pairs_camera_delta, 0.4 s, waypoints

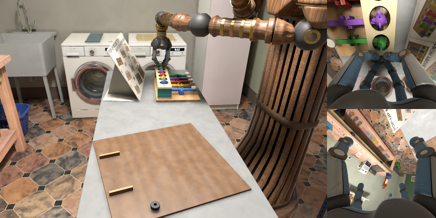R -200 -598 1125, -57 79 22, 26 43 -87, 195, tips 0 -110 179, 109 0 179, 0 109 179, -109 0 179. L -17 -288 1643, -3 89 46, -68 32 -66, 21, tips 0 20 178, 19 -3 176, -3 -20 177, -22 3 177. Base. Camera 611, 3 -89 -46

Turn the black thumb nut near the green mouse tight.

R: position x=+0 y=+1 z=+0 rotation rx=+0.1 ry=+0.0 rz=+0.0 middle middle_x=+0 middle_y=+0 middle_z=+0 ring ring_x=+0 ring_y=+0 ring_z=+0 | L: position x=+0 y=+1 z=+1 rotation rx=-0.2 ry=+10.1 rz=+5.1 grip=-15 thumb thumb_x=+0 thumb_y=-18 thumb_z=-10 index index_x=-21 index_y=+6 index_z=-13 middle middle_x=+6 middle_y=+25 middle_z=-16 ring ring_x=+26 ring_y=-6 ring_z=-16 | base forward=+0 left=+0 turn_left=+0.0
